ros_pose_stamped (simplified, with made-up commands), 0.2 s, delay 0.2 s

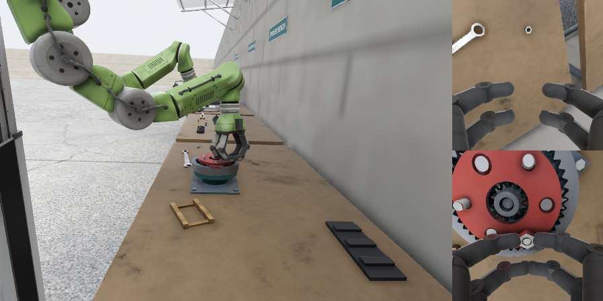R 544 -61 87, 3 -10 -99, 95 31 0, 11, tips 18 -14 130, 18 13 130, -18 6 130, -18 -5 130. L 545 344 195, 40 13 -91, 59 72 37, 30, tips 18 23 131, 18 -23 131, -18 -22 131, -18 22 131. Base. Camera 257 -848 346, 31 91 -26, 95 -31 5
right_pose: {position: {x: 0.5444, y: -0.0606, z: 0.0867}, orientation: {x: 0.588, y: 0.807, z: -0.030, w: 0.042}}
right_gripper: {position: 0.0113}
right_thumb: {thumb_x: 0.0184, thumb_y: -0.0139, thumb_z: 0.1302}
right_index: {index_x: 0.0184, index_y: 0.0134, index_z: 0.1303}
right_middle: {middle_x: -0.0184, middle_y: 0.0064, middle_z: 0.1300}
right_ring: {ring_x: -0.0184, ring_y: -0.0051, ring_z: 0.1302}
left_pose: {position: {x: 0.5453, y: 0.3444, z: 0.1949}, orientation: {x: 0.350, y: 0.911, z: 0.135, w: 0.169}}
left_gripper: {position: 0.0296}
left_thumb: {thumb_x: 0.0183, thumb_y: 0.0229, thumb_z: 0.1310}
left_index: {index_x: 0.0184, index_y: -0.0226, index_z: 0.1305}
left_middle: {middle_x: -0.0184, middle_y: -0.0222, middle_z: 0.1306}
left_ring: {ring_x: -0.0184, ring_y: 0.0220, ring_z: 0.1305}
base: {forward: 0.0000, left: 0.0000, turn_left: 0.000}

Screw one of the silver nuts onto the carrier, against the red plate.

right_pose: {position: {x: 0.5347, y: -0.0612, z: 0.0860}, orientation: {x: 0.808, y: 0.587, z: -0.044, w: 0.033}}
right_gripper: {position: 0.0146}
right_thumb: {thumb_x: 0.0184, thumb_y: -0.0150, thumb_z: 0.1302}
right_index: {index_x: 0.0184, index_y: 0.0149, index_z: 0.1303}
right_middle: {middle_x: -0.0184, middle_y: 0.0074, middle_z: 0.1301}
right_ring: {ring_x: -0.0184, ring_y: -0.0061, ring_z: 0.1302}
left_pose: {position: {x: 0.5461, y: 0.3446, z: 0.1945}, orientation: {x: 0.350, y: 0.911, z: 0.135, w: 0.169}}
left_gripper: {position: 0.0299}
left_thumb: {thumb_x: 0.0183, thumb_y: 0.0230, thumb_z: 0.1310}
left_index: {index_x: 0.0184, index_y: -0.0229, index_z: 0.1306}
left_middle: {middle_x: -0.0184, middle_y: -0.0221, middle_z: 0.1308}
left_ring: {ring_x: -0.0184, ring_y: 0.0222, ring_z: 0.1306}
base: {forward: 0.0000, left: -0.0001, turn_left: 0.000}
